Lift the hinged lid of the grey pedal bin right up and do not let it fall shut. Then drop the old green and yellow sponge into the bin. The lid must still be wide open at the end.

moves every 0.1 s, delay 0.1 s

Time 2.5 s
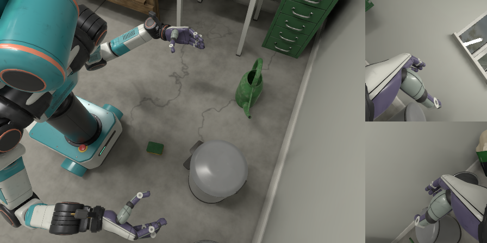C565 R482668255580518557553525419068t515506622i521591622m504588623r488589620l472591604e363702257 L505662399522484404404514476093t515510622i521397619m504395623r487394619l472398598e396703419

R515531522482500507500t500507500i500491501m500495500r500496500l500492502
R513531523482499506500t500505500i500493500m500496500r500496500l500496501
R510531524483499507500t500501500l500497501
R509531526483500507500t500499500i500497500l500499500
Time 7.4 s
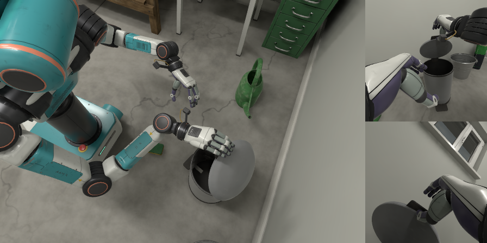C565 R538681304577552464547415478048t515516622i521579623m504579622r488580620l472581607e424702281 L500708363491580441415525547077t515499622i521407622m504406623r488406620l472407603e415692443

R535478467500500499500e524479485 L484533490513511492500
R535483467499500499500e523478484 L483534491512511492500
R534487467t499502500e520480488 L482534492512511492500
R528493472500500499500e516483492 L482534492511511492500
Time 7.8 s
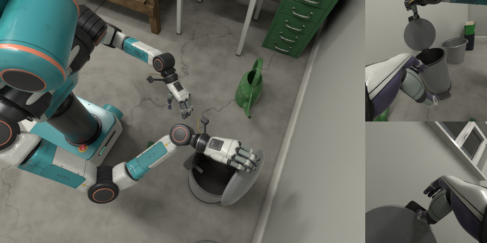C565 R553671289578551463546414478047t515517622i521579623m504579622r488580620l472581607e435693275 L493724359494591460428524565077t515499622i521407622m504406623r488406620l472407603e414692443

R522496478 L482535492511512491500
R516498484 L481536491511512491500
R512500489t500499500 L481536491510512491500
R506500495 L481536491509512490500e493505493
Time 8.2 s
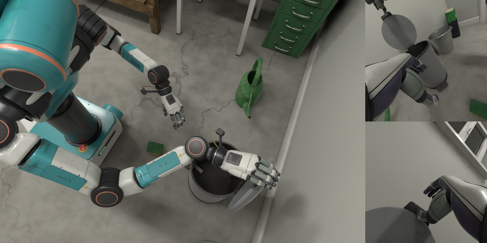C565 R564669278578550463545414478046t515518622i521579623m504579622r488580620l472581607e440686272 L485741356501597477444519580077t515499622i521407622m504406623r488406620l472407603e412693442

L480536492508512490500e492505492
R499499500t501499500 L480536491508512490500
L480537491508513489500
Rt500499500 L480537491507513488500
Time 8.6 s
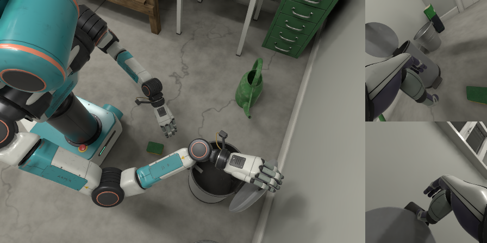C565 R566669277578550463545413478047t515517622i521579623m504579622r488580620l472581607e441686272 L477757353513599489463515592077t515499622i521407622m504406623r488406620l472407603e410695438

L481537492506512488500
L480537493505512488500
L480537494505512488500
L481537495505512488500
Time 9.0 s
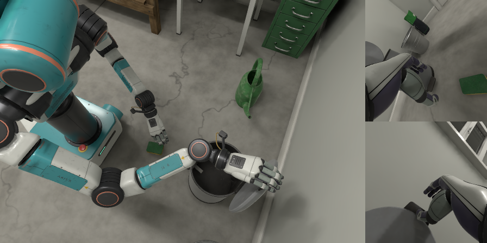C565 R566669277578550463545414478048t515516622i521579623m504579622r488580620l472581607e441686272 L469774349530595494484511598077t515499622i521407622m504406623r488406620l472407603e409697435

L482536497504512487500
L482536500503512486500
L482535502503512487500
L485533505502511487500
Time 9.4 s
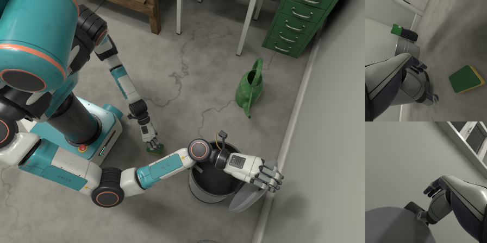C565 R566669277578550463545414478048t515516622i521579623m504579622r488580620l472581607e441686272 L461791348548588493504505600077t515499622i521407622m504406623r488406620l472407603e409700431

L487530508501510488500
L491523509501508491500
L494515507500506494500
L497507504500503497500
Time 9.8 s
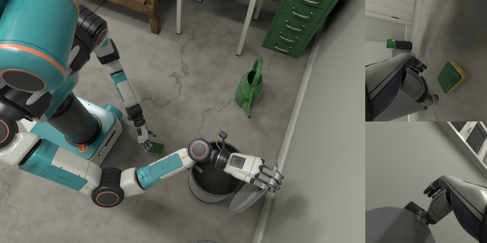C565 R566669277578550463545414478048t515516622i521579623m504579622r488580620l472581607e441686272 L456803350561578487520501598077t515499622i521407622m504406623r488406620l472407603e411703427

hold
hold
hold
R493495505t500496500i500504500m500504500r500504500l500504499 L499503495
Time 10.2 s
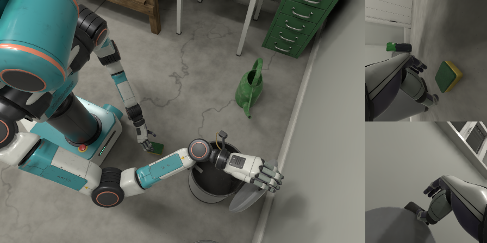C565 R566669277578550463545413478048t515516622i521579623m504579622r488580620l472581607e441686272 L455805351563576485523500597077t515499622i521407622m504406623r488406620l472407603e412703427

R485491508t500492500i500508500m500507500r500507500l500507498 L498508490
R475487505t500490500i500510500m500510501r500510500l500509497 L500518491500499500500
R466485499t500489500i500511499m500511500r500511500l500508497e481510484 L502527494
R463487488t500489500i500510498m500511500r500511500l500508497e477509477 L503529497
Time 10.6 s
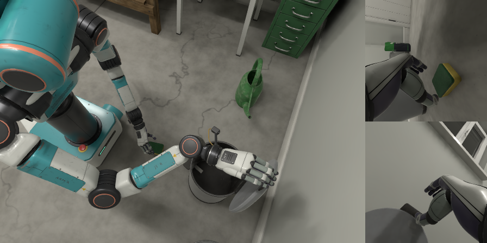C565 R557664279578550463545413478066t515507622i521588623m504588623r488588620l472589604e438688271 L455811348563577486522500598077t515499622i521407622m504406623r488406620l472407603e413706422

R465489478t500489500i500510498m500511500r500511500l500508496e474508474 L504526498t500499500i500502500m500501500r500501500l500501501
R468492473t500489500i500510497m500511500l500508496e473505473 L503521499t500495500i500505501m500505500r500505500l500504502
R471495471t500491500m500508500r500506500l500506497e474503473 L502515499t500492500i500508501m500508500r500508500l500507503
R479497476t500495500e479501479 L502508500t500489500i500510501m500510500r500510500l500509503
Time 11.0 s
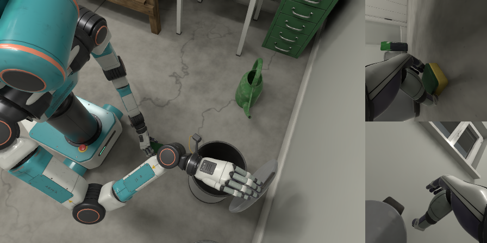C565 R542660270578550463545413478093t515493622i521601620m504602623r487601620l472599600e427692260 L457822347563576486522500598072t514496622i521410623m504409623r488409620l472409604e419711410

R487498483r500503500 Lt501490500i500511500m500511500r500510500l500509503
R493498491r500503499 Lt502491500i500510500m500510500r500510500l500504501
Ri500501500 Lt502497501i500502500m500505500r500505500l500505501
Lt502505500i500504500m500504500r500504500l500504501
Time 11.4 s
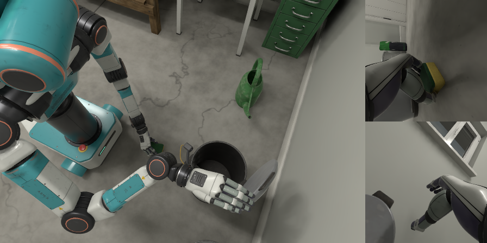C565 R537660263578550463545414478093t515490622i521603619m504605623r487605619l472601599e420692253 L457823347563577486522500598055t513491622i521421623m504421623r488421620l472418606e421711408

Lt502497500i500502500r500505500l500506501
Lt502490499i500505499m500504499r500506500l500505501
Lt502484499i500507500m500504499
Lt502485498i500508499m500505499r500504500l500503500
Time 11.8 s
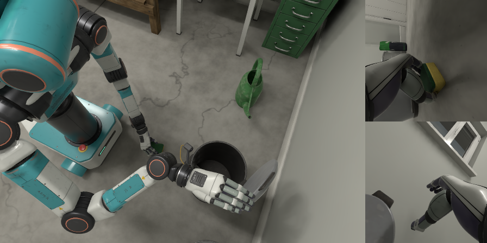C565 R537660263578550463545414478093t515490622i521604619m504605623r487606619l472601599e420692253 L457823347563577486522500598051t514489622i521423623m504423623r488426620l472425608e421711408

Lt502487498i500508499m500506499r500504500l500503500
L499499500t502487498i499508499m500507499r500505500l500504500
L498491500i499507499r500505499
L496480501i500507499m500505499l500503500
